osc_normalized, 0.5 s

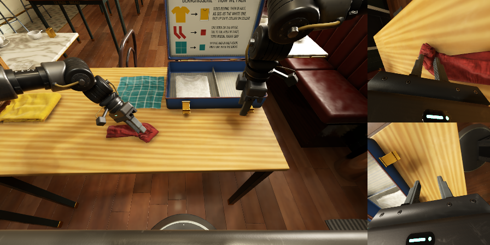R 491 -198 172, 0 0 -100, -99 16 1, 43. L 491 175 37, -25 -57 -78, 34 70 -62, 26. Base. Head 0 52. Camera 125 0 555, 61 0 -79, 0 -100 0

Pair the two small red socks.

[0.000, 0.000, 0.000, 0.000, 0.000, 0.000, 0.22, 0.021, 0.040, -0.004, 0.255, -0.107, 0.000, 0.53, 0.000, 0.000, 0.000, 0.000, 0.000]
